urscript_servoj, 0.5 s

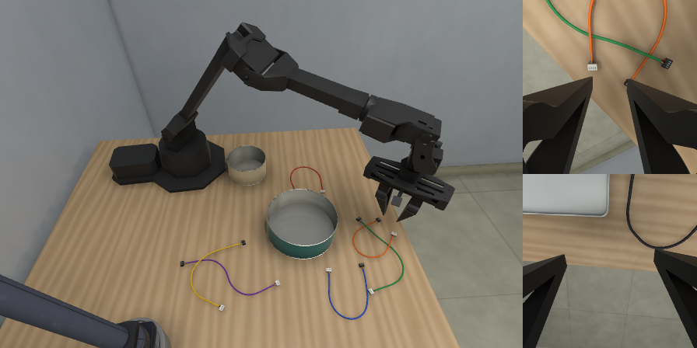R joints 2 -3 99 -3 86 -1, 395 -471 197, -3 -5 -100, -5 100 -5, 66. L joints 33 38 64 0 77 77, 502 180 66, 2 -1 -100, -70 72 -2, 26. Camera 193 -163 564, 8 70 -70, 99 -13 -2
servoj([0.0278, -0.0555, 1.7281, -0.0507, 1.5026, -0.0186]) # right
rq_move(0) # right
servoj([0.5820, 0.6554, 1.1147, -0.0018, 1.3496, 1.3522]) # left
rq_move(155) # left

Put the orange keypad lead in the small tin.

servoj([0.5936, 0.7370, 1.0177, -0.0072, 1.3641, 1.4288]) # left
rq_move(154) # left
